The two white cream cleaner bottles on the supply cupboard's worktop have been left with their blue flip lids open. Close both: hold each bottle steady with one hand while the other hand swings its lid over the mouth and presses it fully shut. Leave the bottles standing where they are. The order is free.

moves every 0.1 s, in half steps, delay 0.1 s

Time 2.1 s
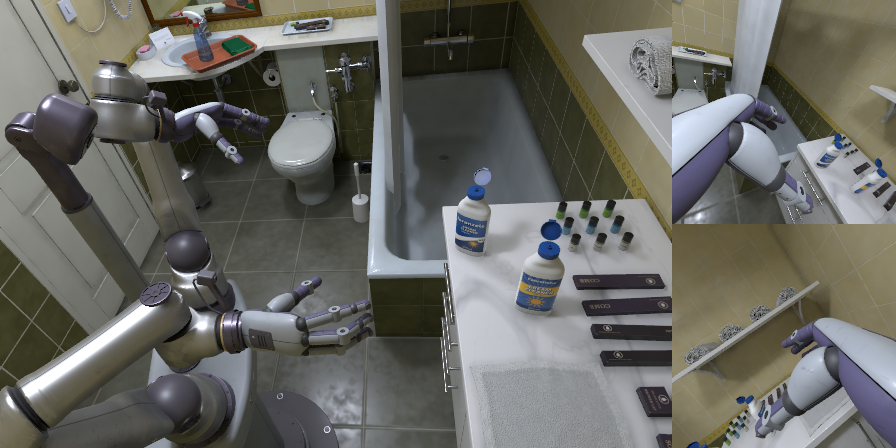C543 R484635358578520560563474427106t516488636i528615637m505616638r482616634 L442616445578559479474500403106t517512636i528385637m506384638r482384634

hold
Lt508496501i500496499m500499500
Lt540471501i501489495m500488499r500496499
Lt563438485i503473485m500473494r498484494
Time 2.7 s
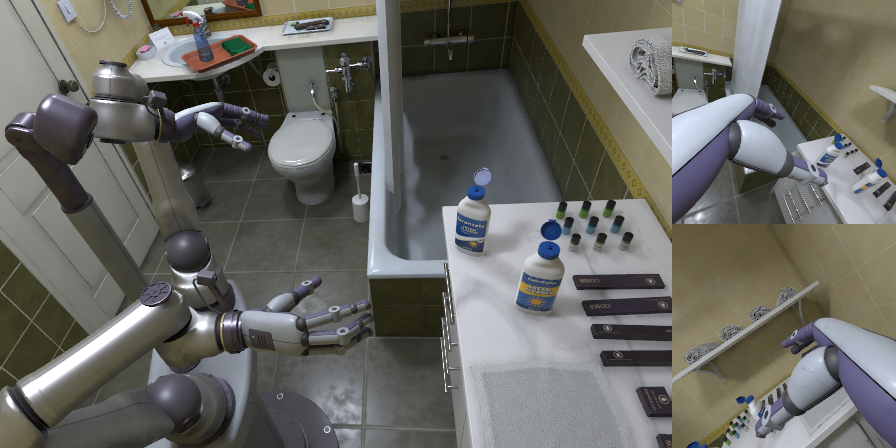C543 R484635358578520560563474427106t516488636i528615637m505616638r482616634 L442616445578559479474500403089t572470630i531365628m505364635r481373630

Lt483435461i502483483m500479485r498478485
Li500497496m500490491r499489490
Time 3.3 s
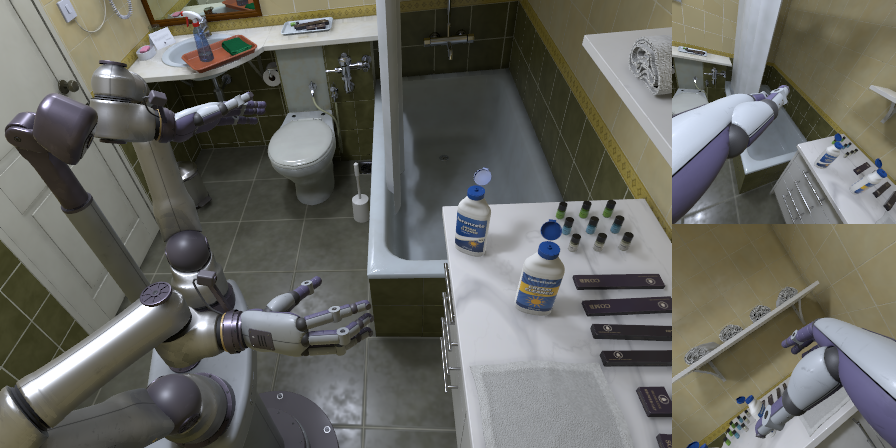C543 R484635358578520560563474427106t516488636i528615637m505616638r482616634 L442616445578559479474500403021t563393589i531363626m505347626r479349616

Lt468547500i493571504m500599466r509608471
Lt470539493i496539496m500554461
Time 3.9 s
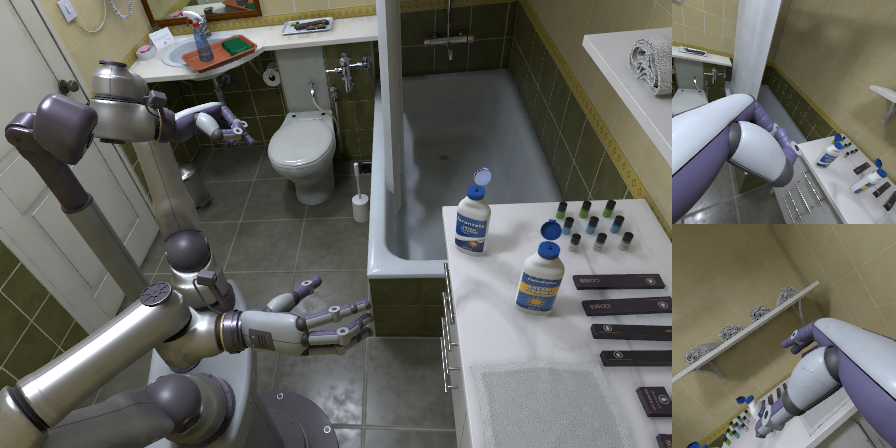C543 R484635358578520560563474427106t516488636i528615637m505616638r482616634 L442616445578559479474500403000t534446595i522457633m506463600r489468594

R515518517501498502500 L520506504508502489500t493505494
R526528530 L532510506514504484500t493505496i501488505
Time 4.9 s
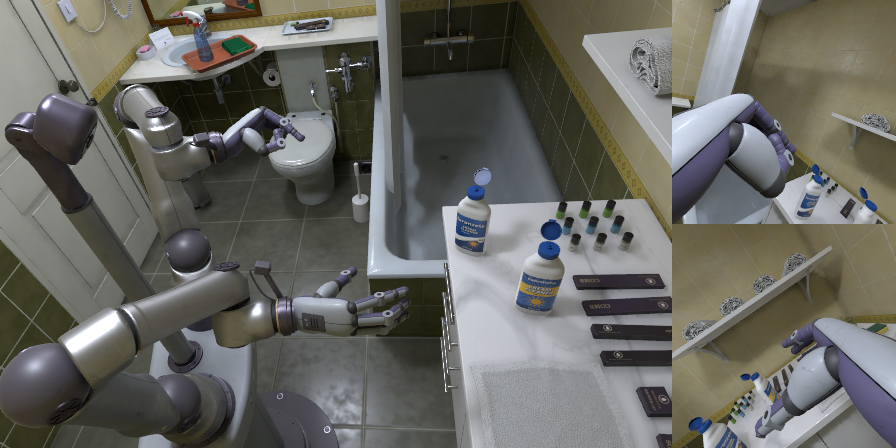C543 R501654378572524565569480430106t516488636i528615637m505616638r482616634 L470621451592536485469544416000t524453589i523447637m505464599r489469588

R544544548501496506500 L595520520530518492500
R542542548501494506500 L598522523530522497500i500502499
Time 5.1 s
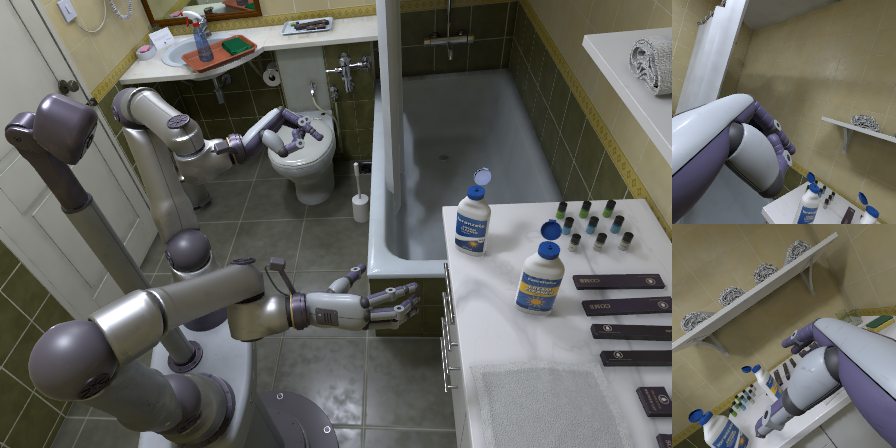C543 R506659384571525566570482431106t516488636i528615637m506616638r482616634 L480623453592535483465554424000t524453589i523447637m506464598r489469588

R542542548501494506500 L600520522529524499500t499499500i500501500
R544542549504494507500 L600520522528524502500
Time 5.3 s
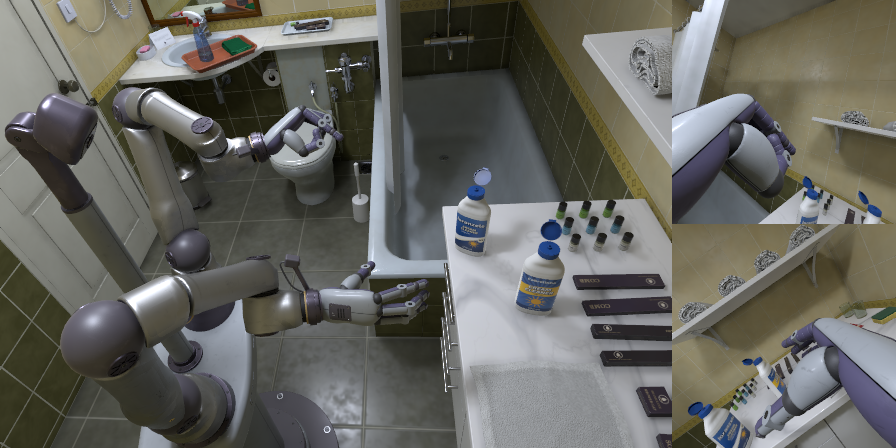C543 R510664389569527568572484433106t516488636i528615637m505616638r482616634 L490625455591536479460563433000t524453589i522448637m505464598r489469588

R545542551504494507500 L598520523528524506500
R543540550501494506500 L596520522526524507500
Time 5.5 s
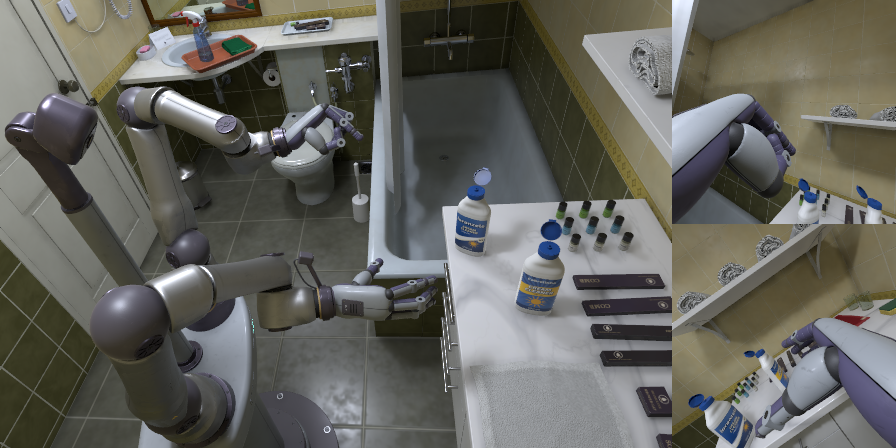C543 R515669395566528570574487435106t516488636i528615637m505616638r482616634 L501628457588540475453569444000t523452589i522448637m505464599r489469588

R543538550501496506500 L593520521525522510500
R543538550501496506500 L590520520524522513500
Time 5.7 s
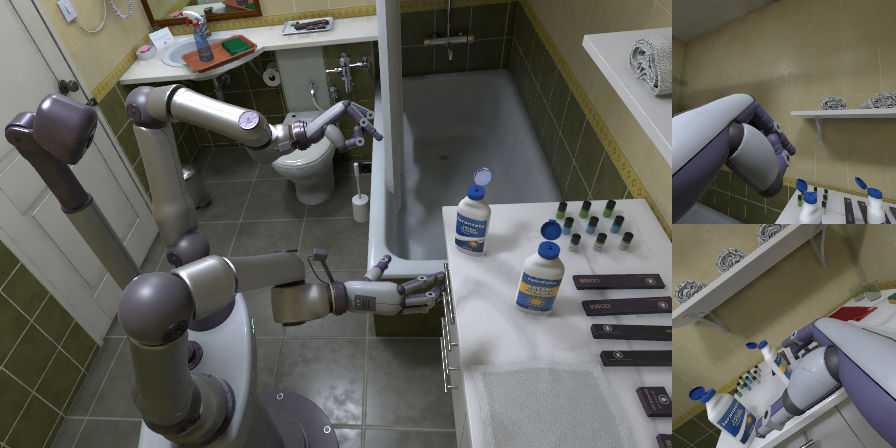C543 R520673400564529571576488436106t516488636i528615637m506616638r482616634 L511630459584546471446572456000t523452589i522448637m506464599r489469588

R543538550501494506500 L588518519524522513500
R544538552501494506500 L585520518524522513500
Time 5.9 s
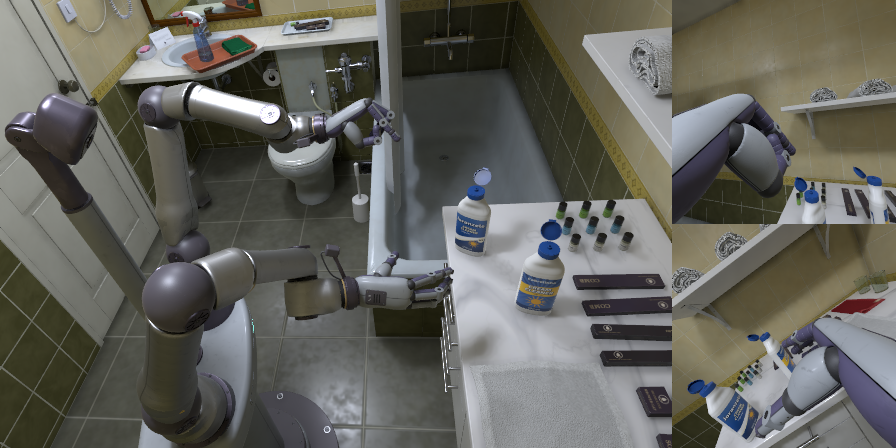C543 R524677406562530572577491437106t516488636i528615637m505616638r482616634 L520633461579553469439572467000t523452589i522448637m505464599r489469588

R544536552501496506500 L585522518527520514500
R544534552503496505500 L582524517528518515500
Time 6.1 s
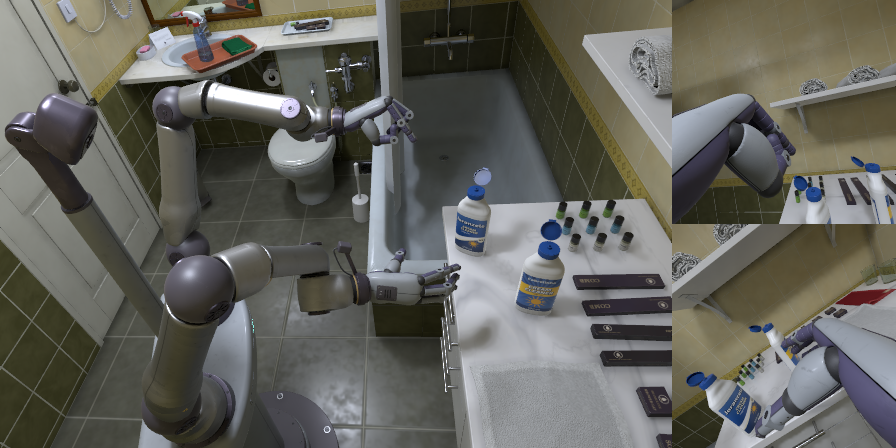C543 R529681412560532574579493439106t516488636i528615637m505616638r482616634 L529636463573560468433571480000t523452589i522448637m506464599r489469588

R544534554503496505500 L580526514528516515500
R545532556501496506500 L578528513528512515500
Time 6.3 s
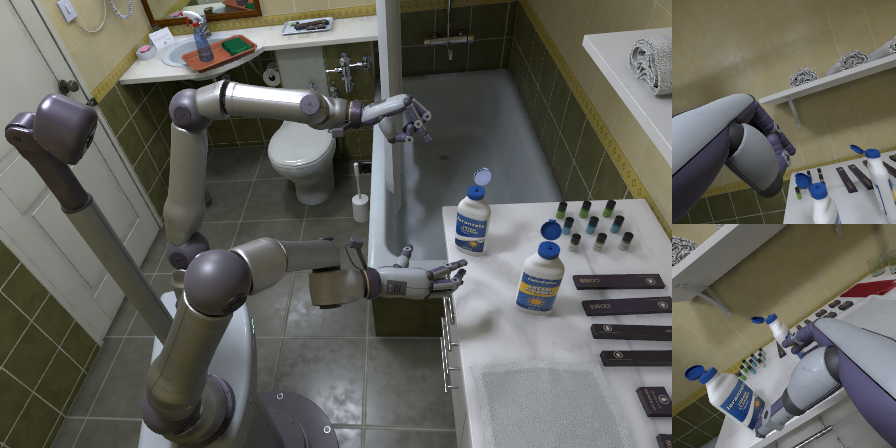C543 R534685418558532575580495440106t516488636i528615637m506616638r482616634 L538639465567568470427568492000t523452589i522448637m506464599r489469588

R544530557501496506500 L575530512529510517500
R542526553502496504500 L569534513529508517500
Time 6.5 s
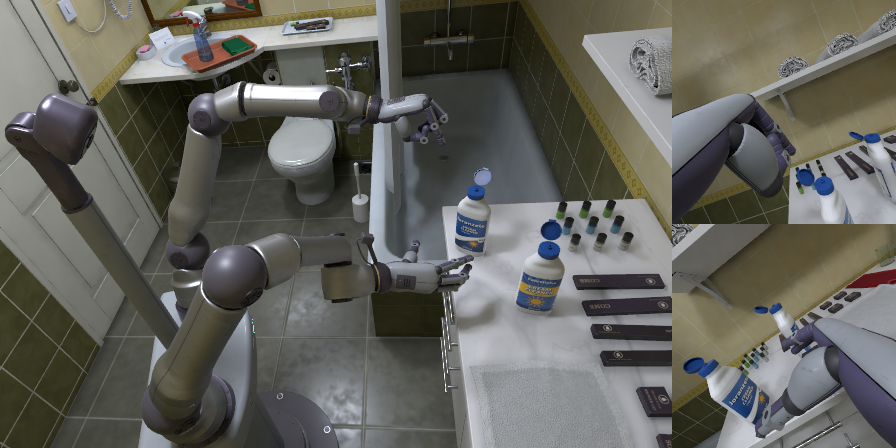C543 R539689424556533576581497441106t516488636i528615637m505616638r482616634 L546642466561575475423563503000t523452589i522448637m506464599r489469588

R538520550502496504500 L561536510526504516500
R532514542 L548532507522502514500
